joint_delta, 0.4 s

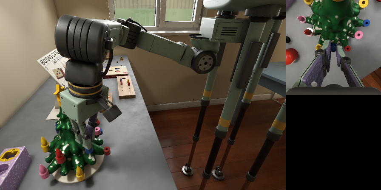R joints -13 109 -89 81 -81 99 -61, 598 451 139, 19 -8 -98, -42 -91 -1, 11. Torso joints 608. Base. Camera 432 728 422, 7 -87 -48, -100 -9 1

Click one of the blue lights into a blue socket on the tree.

R501496498504497496502489
